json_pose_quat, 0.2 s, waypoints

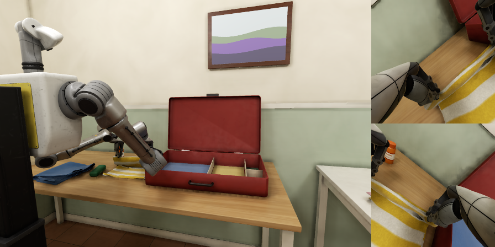R 653 -119 113, 0 0 -100, 100 5 0, 0, tips 18 46 135, 27 54 136, 5 53 135, -11 52 132. L 655 94 98, 0 0 -100, -100 7 0, 0, tips 17 -43 135, 25 -53 135, 9 -54 135, -12 -51 132. Base. Camera -506 -756 509, 95 29 -14, 29 -96 -2
{"right": {"position": [0.653, -0.119, 0.113], "rotation": [0.001, 0.689, 0.725, 0.000], "gripper": 0.000, "thumb": [0.018, 0.046, 0.135], "index": [0.027, 0.054, 0.136], "middle": [0.005, 0.053, 0.135], "ring": [-0.011, 0.052, 0.132]}, "left": {"position": [0.655, 0.094, 0.098], "rotation": [0.001, 0.684, -0.730, 0.001], "gripper": 0.000, "thumb": [0.017, -0.043, 0.135], "index": [0.025, -0.053, 0.135], "middle": [0.009, -0.054, 0.135], "ring": [-0.012, -0.051, 0.132]}, "base": [0.000, 0.000, 0.000]}

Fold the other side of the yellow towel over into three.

{"right": {"position": [0.628, -0.121, 0.098], "rotation": [-0.001, 0.689, 0.725, -0.003], "thumb": [0.023, 0.084, 0.114], "index": [0.019, 0.031, 0.125], "middle": [0.005, 0.042, 0.129]}, "left": {"position": [0.632, 0.092, 0.086], "rotation": [0.001, 0.680, -0.733, 0.001], "thumb": [0.022, -0.081, 0.115], "index": [0.019, -0.031, 0.124], "middle": [0.006, -0.042, 0.129]}}
